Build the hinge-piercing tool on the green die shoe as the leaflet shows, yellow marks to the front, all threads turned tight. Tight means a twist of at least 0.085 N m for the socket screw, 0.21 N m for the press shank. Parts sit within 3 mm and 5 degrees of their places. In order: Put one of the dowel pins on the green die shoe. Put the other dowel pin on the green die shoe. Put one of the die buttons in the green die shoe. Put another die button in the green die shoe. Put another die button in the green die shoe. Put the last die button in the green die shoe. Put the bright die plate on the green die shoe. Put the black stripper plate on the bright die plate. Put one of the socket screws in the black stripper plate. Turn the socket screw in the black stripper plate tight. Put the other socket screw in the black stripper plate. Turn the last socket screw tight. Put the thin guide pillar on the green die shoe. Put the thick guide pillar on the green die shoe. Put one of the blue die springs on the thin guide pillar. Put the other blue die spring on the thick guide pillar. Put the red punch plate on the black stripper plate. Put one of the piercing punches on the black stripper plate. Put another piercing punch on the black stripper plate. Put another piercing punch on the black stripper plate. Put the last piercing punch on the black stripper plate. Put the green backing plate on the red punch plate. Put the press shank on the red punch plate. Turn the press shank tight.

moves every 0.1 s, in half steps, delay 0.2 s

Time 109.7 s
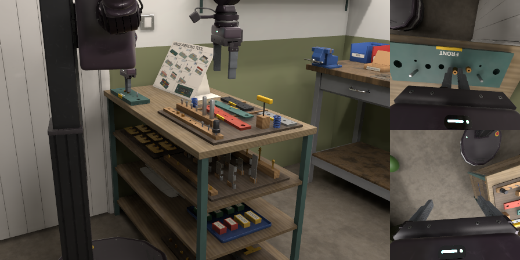C519 R518557528500600500473500596110e458474486 L411632777500600500450500587013e383521721

hold
hold
L498500498500500500513
hold
hold
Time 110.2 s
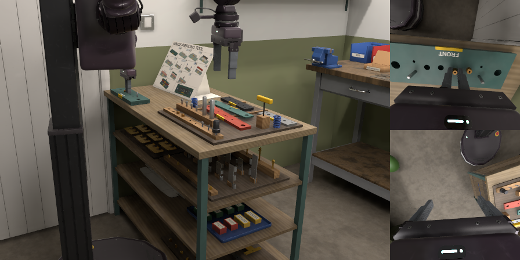C519 R518558528500600500473500596110e458474486 L411633777500600500450500587013e383521721

hold
hold
L499498496
L499486496
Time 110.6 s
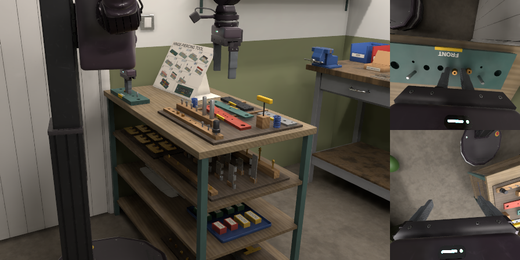C519 R518557528500600500473500596110e458474486 L411633777500600500450500587026e383521721

L499466496
L506450488500506500503
L517444474500520500500
L533454449500542500500
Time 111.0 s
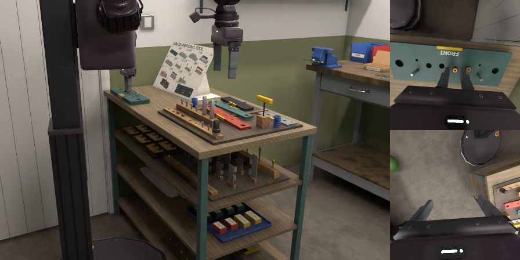C519 R518557528500600500473500596110e458474486 L411627776500600500452500588026e379521720

L552476422500570500500e474496485
L565494407500586500500e483498489
L569502400500592500500e496496499
L569504398498590500500e507496505
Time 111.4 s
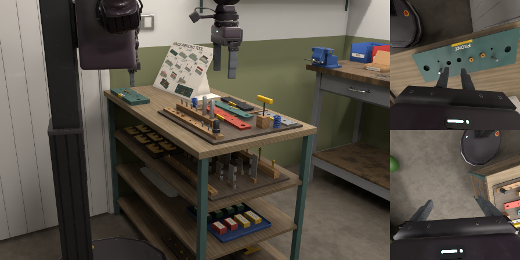C519 R518557528500600500473500596110e458473486 L422621761500600501498499600029e373519716

L572504395498586500500e519496512
L574504393500582500500e529498518
L574504393500576500500e540502522
L569504398500572500500
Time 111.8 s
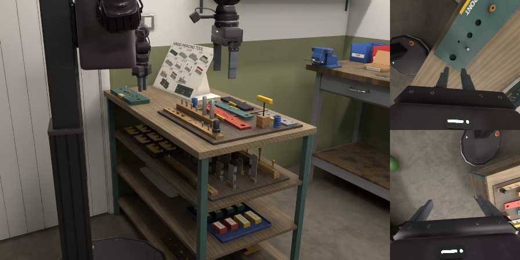C519 R518557528500600500473500596110e458473486 L438622738500600500561500580029e376518718

L563504408498570498500
L558502415498574498500
L557502417500584500500
L557504417500590500500
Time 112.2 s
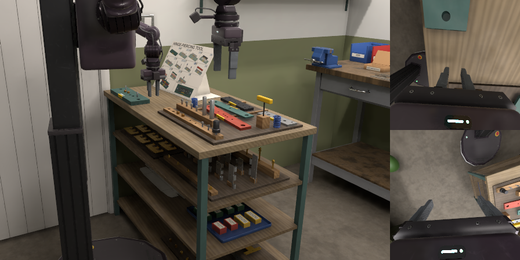C519 R518558528500600500473500596110e458473486 L453623718500600500594500535029e388519724

L558504415500592500500
L560502412500592500500
L561502410500590498500e608508506
L560504412500586498500
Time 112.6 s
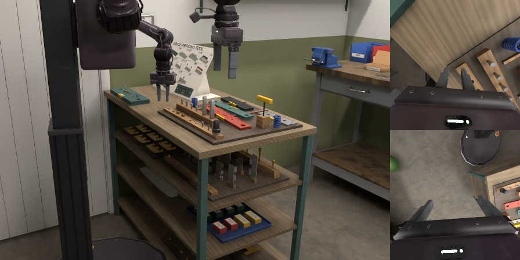C519 R518558528500600500473500596110e458473486 L467624699500600500594500465029e407522728

L557502419500578500500
L544502434500562500500
L530500454500542500500
L513500476500522500500
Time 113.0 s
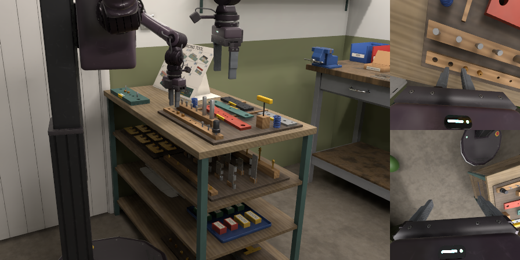C519 R519558527500600500473500596110e457474486 L479625681500600500559500419029e430524726

L502500491
hold
L498498500498500498500
hold
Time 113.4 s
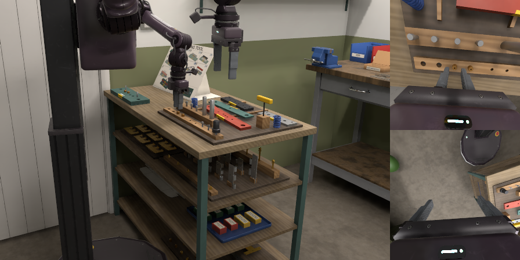C519 R518558527500600500473500596110e457474486 L481625678500600501550501414029e434524725

L500500500500500500500
hold
hold
L496498501
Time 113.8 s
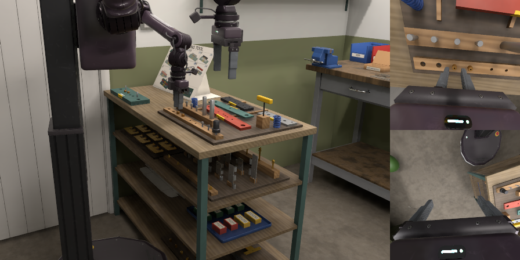C519 R518558527500600500473500596110e457474486 L481625678500600500550500413029e434524725

L496500501
L498510500
L498522500
L498526500
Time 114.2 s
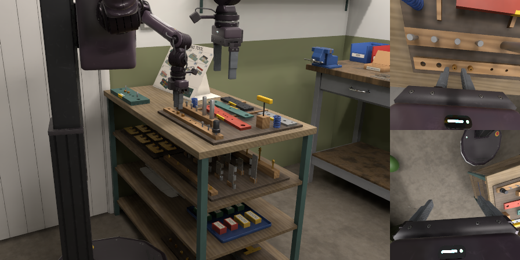C519 R518558527500600500473500596110e457474486 L481626678500600500550500413029e434525725

L498522500500500500471
L498510500
hold
hold
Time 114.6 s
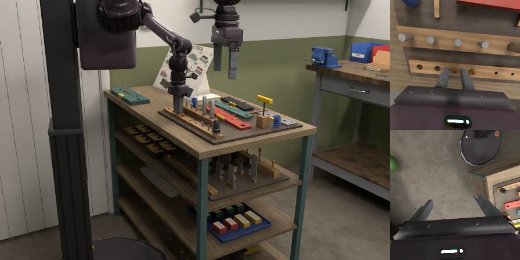C519 R518558527500600500473500596110e457474486 L481631678500600500550500413029e435526724

hold
L498500500
L498498500
L498488500
L498476500
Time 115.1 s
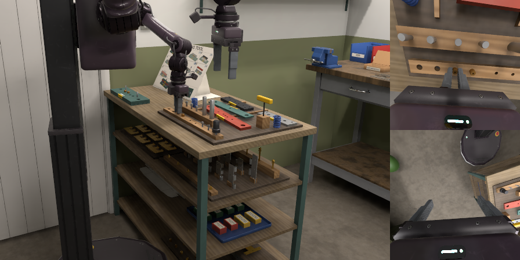C519 R518558527500600500473500596110e457474486 L481631678500600500550500413013e435526724

L498464500
L494456501500498500500
L490452510500492500500
L481454525500484500500
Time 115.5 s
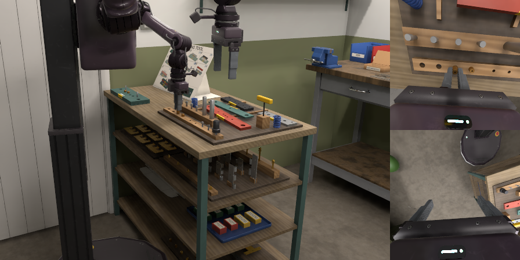C519 R518558527500600500473500596110e457474486 L481625679500600500550500414013e432524725

L463468545500456500500
L449482565500428500500
L440494577500418500500
L435500585500414500500
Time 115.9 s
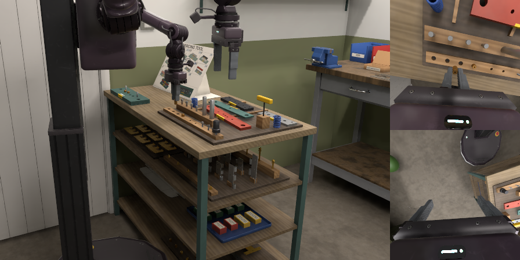C519 R518558527500600500473500596110e457474486 L474616688500600500576500435013e417521728

L434502587500414500500
L435502585500414500500
L435502585500414500500
L436502587500414502500e426496474
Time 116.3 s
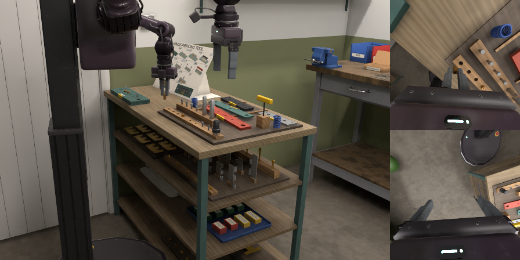C519 R518558528500600500473500596110e457474486 L461617705500600500599500487013e394520725

L435502585500414502500e434502472
L435502585502414500500e442500470
L433502585500414500500e451500474
L435502585500416500500e464502479
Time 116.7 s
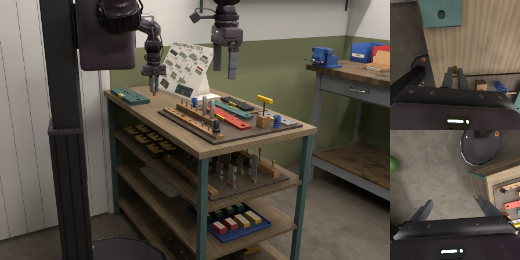C519 R518558528500600500473500596110e457474486 L447617724500600500586500552013e378519719

L435502585500414502500e471502482
L435500585502414502500e478506485
L435500585502414500500
L435502585500416500500
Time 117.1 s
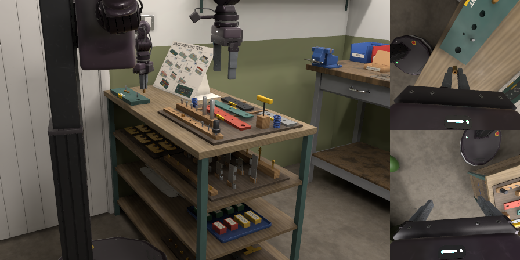C519 R518557528500600500473500596110e458473486 L433618743500600500535500594013e371520715

L438504578500418500500
L446506570502424500500e505510503
L461512552502444502500
L475518533500464502500
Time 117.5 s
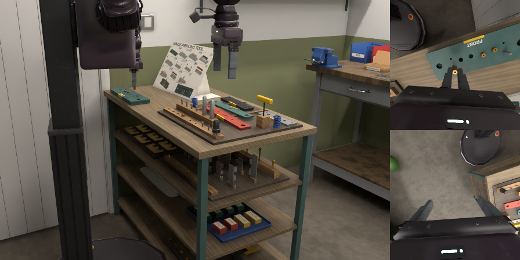C519 R518558528500600500473500596110e458473486 L419619761500600500472500596013e371521715

L486522518500482500500
L492522508
L494514501502500500500
hold
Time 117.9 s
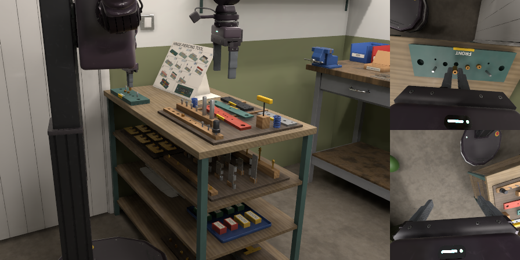C519 R518557528500600500473500596110e458473486 L414624769500600499450500587013e374522717

hold
hold
L502506498
L502514498
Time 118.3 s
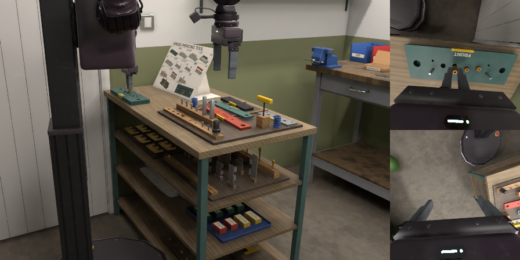C519 R518557528500600500473500596110e458473486 L414625769500600500450500587013e374522716

L500514498
L498510498
L498512498
L500514498
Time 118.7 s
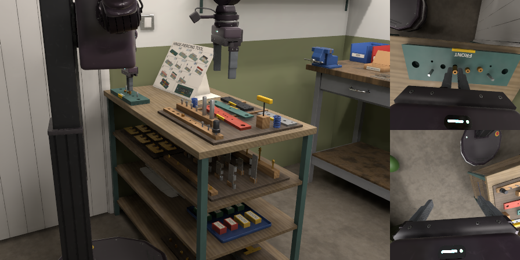C519 R518558528500600500473500596110e458473486 L414628769500600500450500587013e375522717

L500516498
L500516498
L500510498
hold
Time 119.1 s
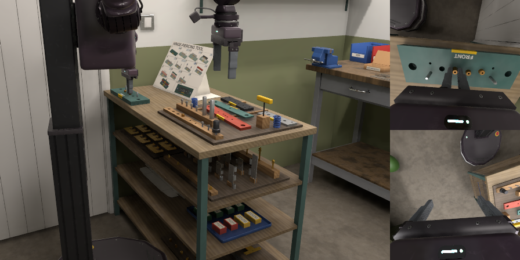C519 R518557528500600500473500596110e458473486 L414632769500600500450500587013e377522719

hold
hold
L498502498500500500513
hold
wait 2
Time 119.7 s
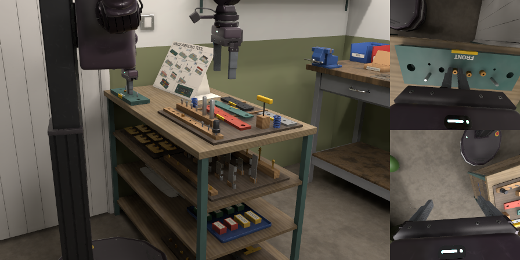C519 R518558528500600500473500596110e458473486 L414632769500600500450500587013e377522719

hold
hold
L499492496
L501476496
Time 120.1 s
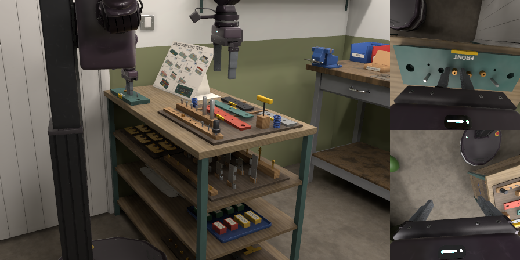C519 R518557528500600500473500596110e458473486 L414633769500600500450500587026e377522719

L503456493500502500500
L512444479500516500503e474500485
L526444459500534500500e474502485
L546464432500560500500
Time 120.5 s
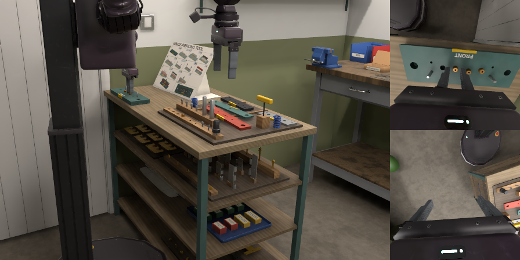C519 R518557528500600500473500596110e458473486 L415626768500600500452500588026e373522716

L561490410500580500500
L571502399500590500500
L575504397500592500500e517496511
L572504395498588500500e529500518
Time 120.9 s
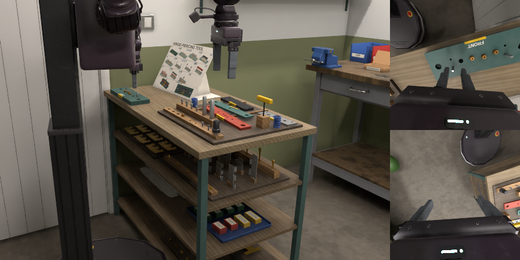C519 R518557528500600500473500596110e458473486 L426621752500600500500500600029e371520715

L572504395498582500500e540502524
L574504395500578500500
L572504395500572500500
L568504402500570500500
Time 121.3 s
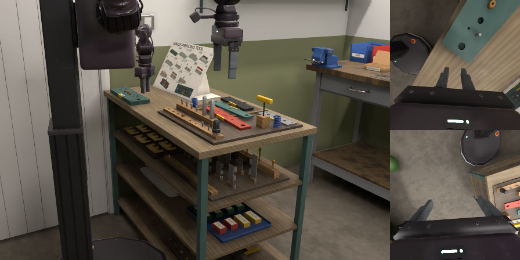C519 R518558528500600500473500596110e458473486 L443622729500600500562500579029e380520720

L563504410498572498500
L558502415498578498500
L557502417500586500500
L559504417500590500500
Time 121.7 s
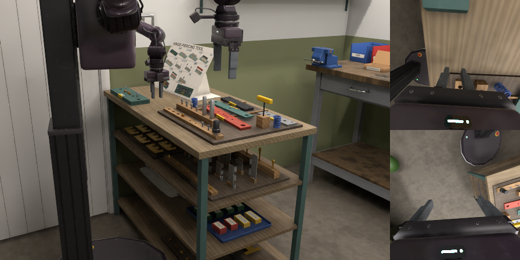C519 R518558528500600500473500596110e458473486 L458623708500600500594500533029e397520726

L562504412500592500500e614506507
L563502410500592498500e622500495
L565502409500590498500
L559504417500580500500
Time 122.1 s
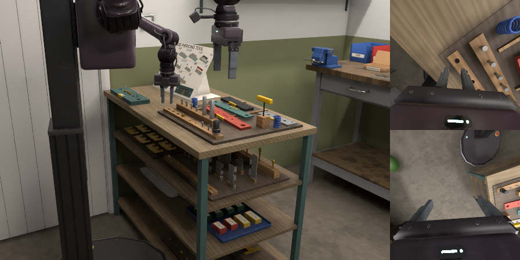C519 R518557528500600500473500596110e458473486 L472624689500600500593500464029e422522727

L550502425500570500500
L536502444498550500500
L523500464498532500500
L509500486500514498500
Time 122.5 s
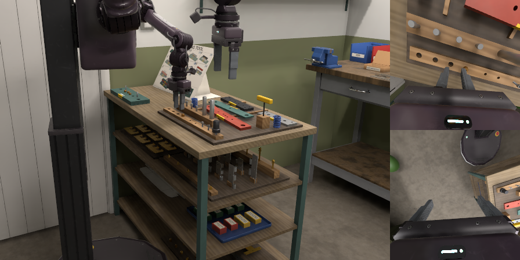C519 R519558527500600500473500596110e457473486 L485625672500600501558501419029e444523721

L500498498500504498500
hold
hold
hold
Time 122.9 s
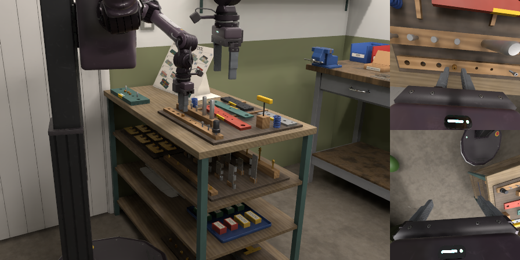C519 R518558527500600500473500596110e457473486 L487625668500600500550500413029e446523720

hold
L498500502
hold
L497500503
hold
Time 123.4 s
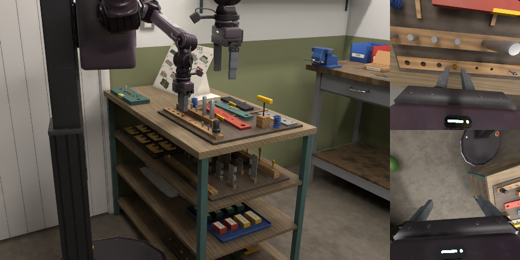C519 R518558527500600500473500596110e457473486 L487625669500600500550500413029e446523721

L498500500
hold
L498506498
L498518498
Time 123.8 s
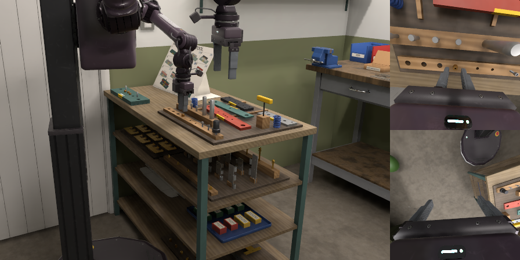C519 R518558527500600500473500596110e457473486 L487625669500600500550500413029e446523721

L498524500
L498524500e511506493
L498516500500500500471
L498506502
